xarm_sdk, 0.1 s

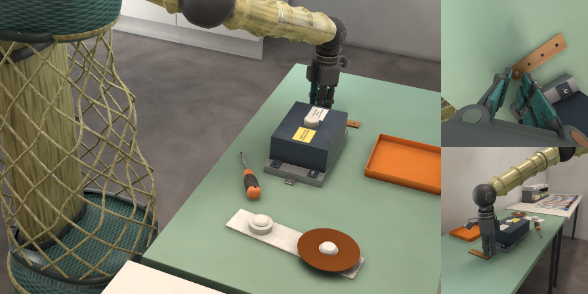R 762 160 858, 0 0 -100, 62 -78 0, 22. Camera 1088 -1362 1701, -32 78 -54, 92 40 3
arm.set_servo_cartesian([761.9, 160.1, 857.9, -179.8, -0.1, 38.5])
arm.set_gripper_position(164)

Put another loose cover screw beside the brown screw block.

arm.set_servo_cartesian([765.5, 152.4, 890.6, -180.2, -0.6, 26.5])
